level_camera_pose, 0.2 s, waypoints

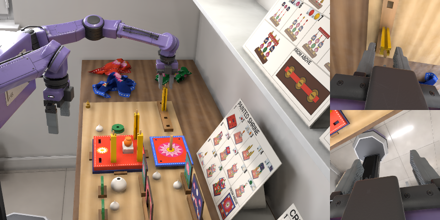R -280 672 1079, 0 100 0, -12 0 -99, 94. L 54 853 1723, 0 100 0, -99 0 -15, 38. Base. Camera 1012, 3 50 87, 100 -6 0
R430668520500600500488500401094 L514713681500600500401500485038 B500500500

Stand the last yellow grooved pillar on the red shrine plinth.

L514718681500600500401500485039
